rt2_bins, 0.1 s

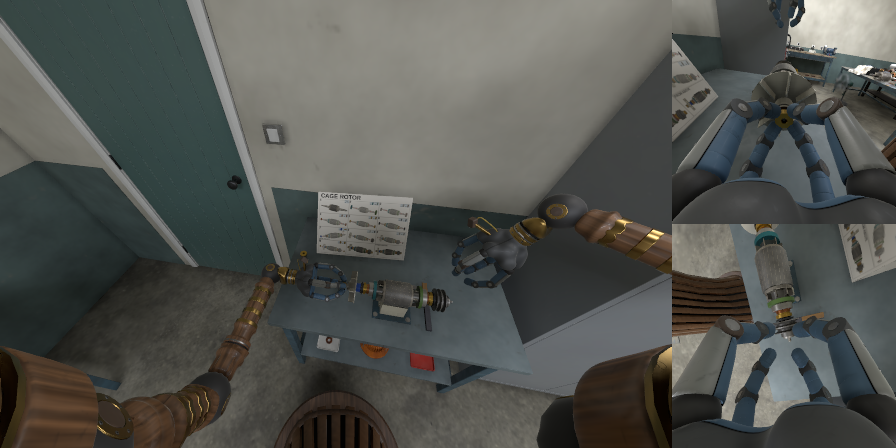R 493 -401 287, 1 42 -91, 34 -85 -40, 42, tips 0 -31 179, 30 0 179, 0 30 179, -31 0 179. L 540 -26 116, -17 -98 0, -59 10 80, 20, tips 0 20 178, 19 0 177, -1 -20 177, -20 1 177. Base. Head 0 46. Camera 115 -3 895, 69 0 -72, 0 -100 0

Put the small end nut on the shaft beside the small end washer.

0 128 128 128 128 128 128 200 128 128 128 128 128 128 128 128 128 128 128 128 128 128 128 120 92 129 248 128 128 128 128 128 128 128 128 128 128 128 128 128 128 128 128 128
